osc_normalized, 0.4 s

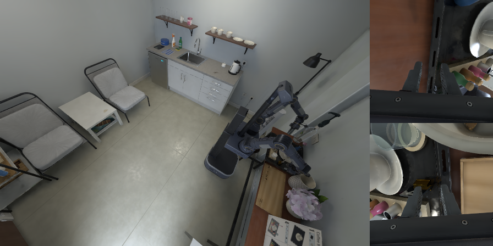R 434 -194 1079, 5 45 -89, -4 -89 -45, 31. L 417 260 1081, -1 -57 -82, 0 -82 57, 31. Base. Camera -260 -1094 2167, -27 55 -79, 83 54 9

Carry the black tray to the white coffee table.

[0.015, -0.137, -0.125, 0.191, 0.023, 0.067, 0.44, 0.095, -0.155, -0.131, 0.000, 0.000, 0.000, 0.44, 0.000, 0.000, 0.000]
